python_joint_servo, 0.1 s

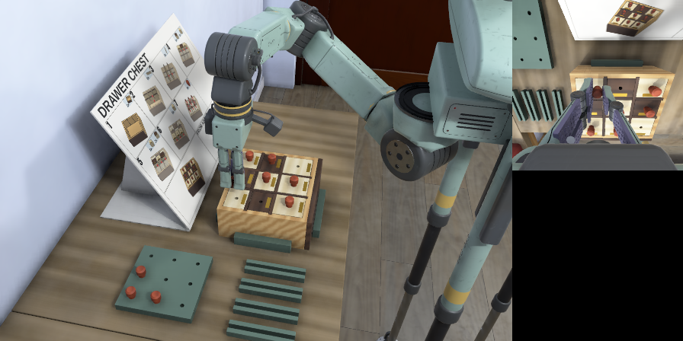R joints 43 108 -63 119 -61 103 -96, 564 138 117, 1 1 -100, 0 -100 -1, 14. Torso joints 580. Base. Camera 382 802 720, 16 -74 -65, -98 -21 0
arm.servo_j([0.745, 1.880, -1.099, 2.075, -1.067, 1.790, -1.675])
arm.gripper.move(0.014)
torso.move(0.580)
base.move(0.000, 0.000, 0.000)

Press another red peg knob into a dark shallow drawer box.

arm.servo_j([0.855, 1.866, -1.075, 2.127, -1.047, 1.803, -1.729])
arm.gripper.move(0.008)
